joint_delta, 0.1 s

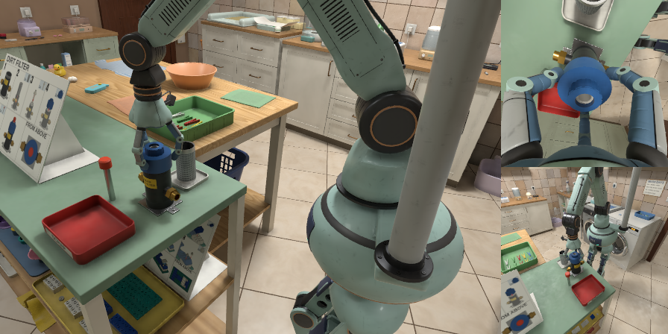R joints -8 28 102 -1 46 -142, 491 73 985, -1 1 -100, -87 49 1, 70, tips 0 -43 146, 37 22 146, -37 22 146. Torso joints 312. Base. Camera 52 662 1391, 26 -81 -52, -94 -34 5

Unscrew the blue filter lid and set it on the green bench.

R500496502500498300485t500531490i462478483m536477483 B500500500
